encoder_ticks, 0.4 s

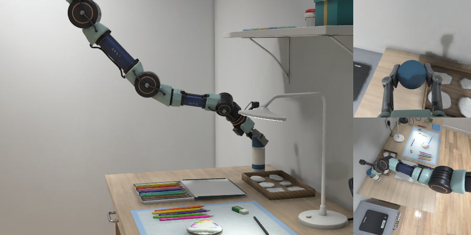R joints 11 34 47 30 -42 137, 680 -56 143, 70 20 -68, 27 -96 0, 52. Torso joints 445. Camera -95 -2127 546, 20 97 -14, 98 -21 -2
2176,2439,2578,2393,1574,3609,52,445

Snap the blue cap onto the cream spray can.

2175,2438,2564,2384,1574,3613,41,444
